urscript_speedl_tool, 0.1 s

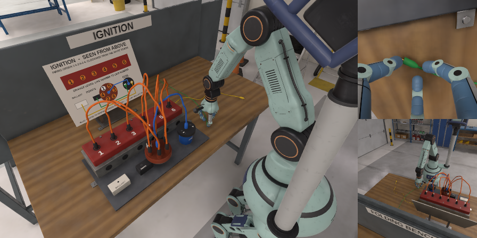R 160 753 774, 0 100 3, -4 -3 100, 30, tips 0 -34 147, 15 9 147, -15 9 147. Base. Camera 1621, 0 69 72, 100 -1 0

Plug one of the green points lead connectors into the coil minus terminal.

speedl(in_tool([0.006, -0.008, 0.028, 0.00, 0.00, 0.00]), a=5)
rq_move(201)
set_thumb([0.000, 0.000, 0.000])
set_index([0.000, 0.000, 0.000])
set_middle([0.000, 0.000, 0.000])
set_base([0.000, 0.000, 0.00])
